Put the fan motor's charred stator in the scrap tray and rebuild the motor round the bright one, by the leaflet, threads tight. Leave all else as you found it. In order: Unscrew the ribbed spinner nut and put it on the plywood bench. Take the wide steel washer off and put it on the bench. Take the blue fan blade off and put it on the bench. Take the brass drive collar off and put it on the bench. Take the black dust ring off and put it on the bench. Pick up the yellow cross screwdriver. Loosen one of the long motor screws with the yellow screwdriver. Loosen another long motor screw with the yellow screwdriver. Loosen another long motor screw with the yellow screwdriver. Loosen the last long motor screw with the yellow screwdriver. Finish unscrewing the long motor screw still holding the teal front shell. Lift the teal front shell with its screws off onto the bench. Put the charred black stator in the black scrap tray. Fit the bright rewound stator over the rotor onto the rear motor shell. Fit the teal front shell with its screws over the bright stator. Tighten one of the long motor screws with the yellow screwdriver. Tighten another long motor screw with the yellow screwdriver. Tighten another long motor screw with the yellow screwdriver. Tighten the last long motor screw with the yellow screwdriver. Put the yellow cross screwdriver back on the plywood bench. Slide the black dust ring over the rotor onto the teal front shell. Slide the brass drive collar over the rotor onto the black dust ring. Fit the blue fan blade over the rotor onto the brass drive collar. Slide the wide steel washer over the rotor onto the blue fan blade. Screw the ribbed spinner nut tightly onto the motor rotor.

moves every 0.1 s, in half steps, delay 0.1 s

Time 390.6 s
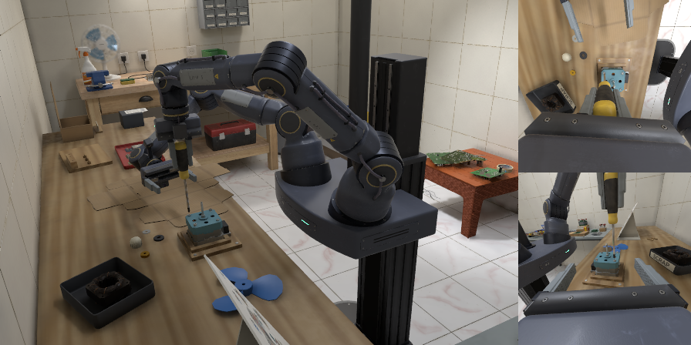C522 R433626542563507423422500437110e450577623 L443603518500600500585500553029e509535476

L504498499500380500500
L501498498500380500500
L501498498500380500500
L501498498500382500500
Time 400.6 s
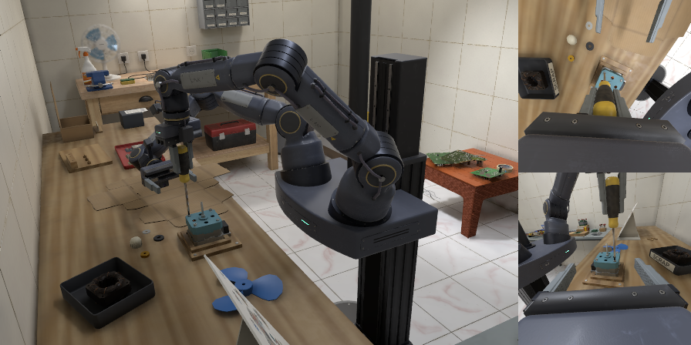C522 R433626542563507423422500437110e450577623 L443605517500600499580501560029e509535476

L502502499502622499500
L502502499502622499500
L504502499502622499500
L504502499502622499500e483528475
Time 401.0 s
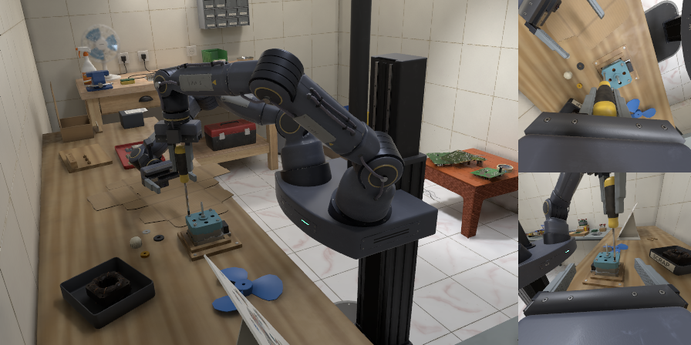C522 R433626542563507423422500437110e450577623 L443605517499600499593500464029e506540471

L504502499502624499500
L502502499501622498500
L502502499499624498500
L504502499499624498500
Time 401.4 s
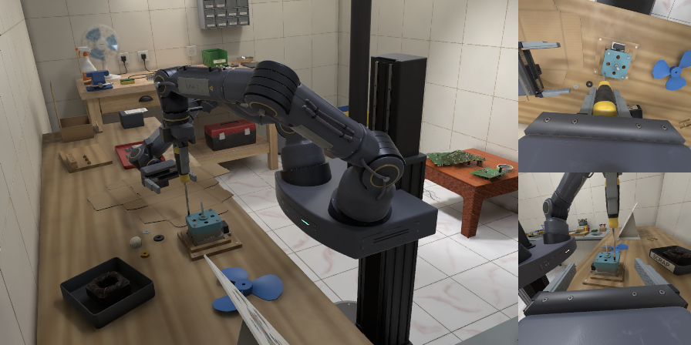C522 R433626542563507423422500437110e450577623 L443605518500600499530499405029e503545467

L504502499502624499500e485532481
L504502499502616499500
L504502499501574498500
hold
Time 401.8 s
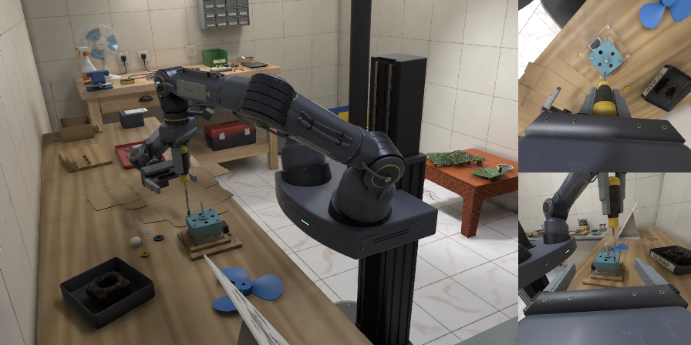C522 R433626542563507423422500437110e450577623 L443605518499600500459499409029e501549465

L504502499500506500500
hold
hold
L503492497
